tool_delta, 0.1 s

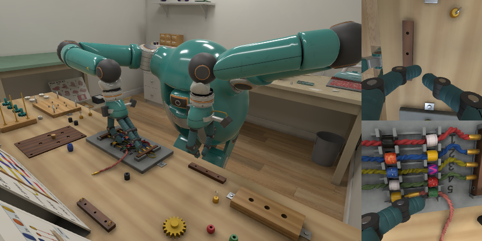R -186 390 664, 11 99 -9, 79 -14 -60, 81, tips 0 -5 137, 12 82 143, -12 104 128. L 66 340 540, 4 100 6, -61 7 -79, 48, tips 0 9 145, 12 -9 146, -12 -103 128. Base. Camera 434, 2 42 91, 100 -4 0

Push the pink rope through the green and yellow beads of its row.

R501507506500500500505t500495506i500500500m500500500 L500500500500500500501t500500500i500500500m500500500 B500500500
